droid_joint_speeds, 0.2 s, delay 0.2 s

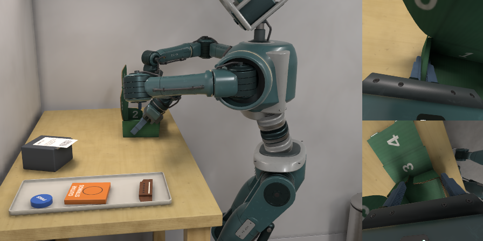R joints 96 36 -98 96 -87 86 -40, 482 -152 64, 2 -2 -100, -99 -16 -2, 87. L joints 86 19 -104 114 -138 98 -63, 467 64 28, 65 23 -73, 33 -95 0, 9. Torso joints 394. Base. Camera -158 1500 512, 28 -92 -27, -96 -29 0

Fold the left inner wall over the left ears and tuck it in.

[0.00, 0.00, 0.00, 0.01, 0.00, 0.00, 0.00, 0.21, 0.05, 0.01, 0.06, 0.03, 0.08, 0.04, -0.01, 0.93, 0.000, 0.000, 0.000, 0.00]
